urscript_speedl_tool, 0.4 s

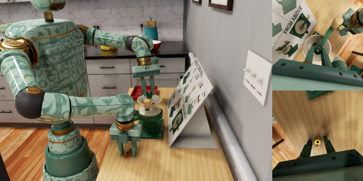R -61 554 697, 1 100 1, 98 0 -21, 40. L 36 385 878, 9 94 -32, -97 1 -25, 24. Base. Camera 567, -2 39 92, 100 5 0

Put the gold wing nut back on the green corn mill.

speedl(in_tool([0.000, 0.000, 0.002, 0.00, 0.00, 0.00]), a=5) # right
rq_move(255) # right
speedl(in_tool([0.000, 0.000, 0.000, 0.00, 0.00, 0.00]), a=5) # left
rq_move(222) # left
set_base([0.000, 0.000, 0.000])
